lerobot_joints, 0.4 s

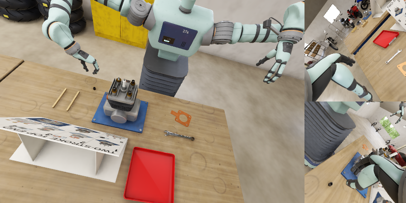R joints 74 106 -82 106 -60 76 66, 380 -388 151, 0 -1 -100, -3 100 -1, 22, tips 13 22 104, 20 57 105, 6 57 105. L joints 137 112 -89 127 -111 100 -167, 391 328 397, 0 0 -100, -100 0 0, 81, tips 13 10 103, 18 -89 104, 3 -90 105. Torso joints 210. Base. Camera 868 -107 665, -60 8 -79, -14 97 20
{"right_j1.pos": 73.5, "right_j2.pos": 106.4, "right_j3.pos": -81.7, "right_j4.pos": 106.3, "right_j5.pos": -59.9, "right_j6.pos": 76.1, "right_j7.pos": 65.6, "right_grip.pos": 28, "right_thumb_x.pos": 12.7, "right_thumb_y.pos": 22.0, "right_thumb_z.pos": 104.5, "right_index_x.pos": 20.3, "right_index_y.pos": 57.0, "right_index_z.pos": 105.3, "right_middle_x.pos": 5.6, "right_middle_y.pos": 56.8, "right_middle_z.pos": 105.1, "left_j1.pos": 136.7, "left_j2.pos": 111.9, "left_j3.pos": -89.4, "left_j4.pos": 126.7, "left_j5.pos": -111.2, "left_j6.pos": 100.4, "left_j7.pos": -167.0, "left_grip.pos": 100, "left_thumb_x.pos": 12.7, "left_thumb_y.pos": 10.3, "left_thumb_z.pos": 103.3, "left_index_x.pos": 17.8, "left_index_y.pos": -89.0, "left_index_z.pos": 104.3, "left_middle_x.pos": 3.4, "left_middle_y.pos": -89.5, "left_middle_z.pos": 105.2, "t1.pos": 209.8, "forward.pos": 0.0, "left.pos": 0.0, "turn_left.pos": 0.0}

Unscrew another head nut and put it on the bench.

{"right_j1.pos": 82.4, "right_j2.pos": 104.9, "right_j3.pos": -71.6, "right_j4.pos": 105.7, "right_j5.pos": -65.2, "right_j6.pos": 89.3, "right_j7.pos": 76.9, "right_grip.pos": 28, "right_thumb_x.pos": 13.1, "right_thumb_y.pos": 21.7, "right_thumb_z.pos": 104.5, "right_index_x.pos": 20.3, "right_index_y.pos": 57.0, "right_index_z.pos": 105.3, "right_middle_x.pos": 5.6, "right_middle_y.pos": 56.9, "right_middle_z.pos": 105.1, "left_j1.pos": 136.7, "left_j2.pos": 111.9, "left_j3.pos": -89.5, "left_j4.pos": 126.6, "left_j5.pos": -111.2, "left_j6.pos": 100.3, "left_j7.pos": -167.0, "left_grip.pos": 100, "left_thumb_x.pos": 12.7, "left_thumb_y.pos": 10.3, "left_thumb_z.pos": 103.3, "left_index_x.pos": 17.8, "left_index_y.pos": -89.0, "left_index_z.pos": 104.3, "left_middle_x.pos": 3.4, "left_middle_y.pos": -89.5, "left_middle_z.pos": 105.2, "t1.pos": 209.7, "forward.pos": 0.0, "left.pos": 0.1, "turn_left.pos": 0.0}
